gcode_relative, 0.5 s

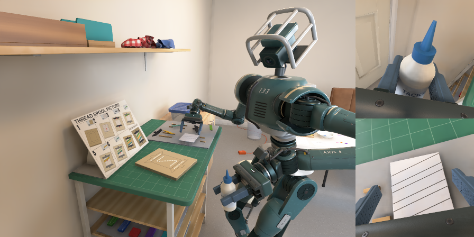R 368 -343 57, 32 64 -69, 89 -45 -1, 110. L 404 427 172, 91 14 -38, 15 -99 0, 38. Base. Camera 573 898 550, -10 -95 -31, -99 10 0

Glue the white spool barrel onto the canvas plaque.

T1 G91 G1 X-1.8 Y-7.9 Z-20.5 A0.0 B0.0 C-0.5 S110.0
T2 G91 G1 X0.0 Y0.0 Z0.0 A0.0 B0.0 C0.0 S28.6
